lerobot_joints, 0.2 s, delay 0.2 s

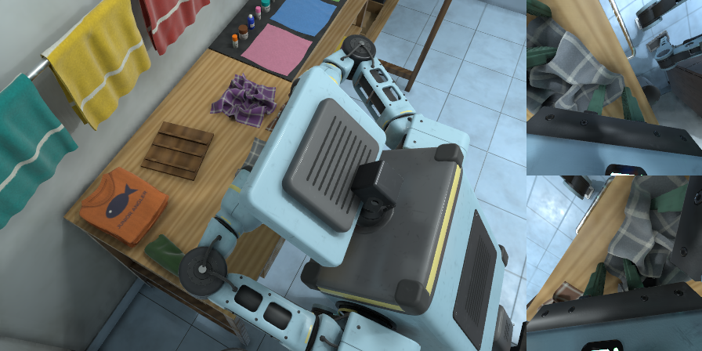R joints 131 49 -83 132 99 -96 -56, 396 -184 813, -1 0 -100, 64 77 -1, 32. L joints 135 3 -87 107 98 -91 -33, 373 -67 813, 0 0 -100, -67 74 0, 29. Torso joints 230. Base. Camera 217 372 1811, 21 -43 -88, -91 -41 -2
{"right_j1.pos": 131.4, "right_j2.pos": 48.9, "right_j3.pos": -83.0, "right_j4.pos": 132.1, "right_j5.pos": 98.9, "right_j6.pos": -96.0, "right_j7.pos": -56.2, "right_grip.pos": 29, "left_j1.pos": 135.0, "left_j2.pos": 2.6, "left_j3.pos": -86.9, "left_j4.pos": 107.4, "left_j5.pos": 98.3, "left_j6.pos": -91.0, "left_j7.pos": -32.8, "left_grip.pos": 26, "t1.pos": 230.2, "forward.pos": 0.0, "left.pos": 0.0, "turn_left.pos": 0.0}

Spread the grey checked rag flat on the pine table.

{"right_j1.pos": 131.1, "right_j2.pos": 47.9, "right_j3.pos": -83.2, "right_j4.pos": 131.1, "right_j5.pos": 98.4, "right_j6.pos": -95.8, "right_j7.pos": -56.2, "right_grip.pos": 24, "left_j1.pos": 134.7, "left_j2.pos": 2.2, "left_j3.pos": -87.2, "left_j4.pos": 106.3, "left_j5.pos": 97.3, "left_j6.pos": -90.6, "left_j7.pos": -33.1, "left_grip.pos": 21, "t1.pos": 230.0, "forward.pos": -0.1, "left.pos": 0.0, "turn_left.pos": 0.0}
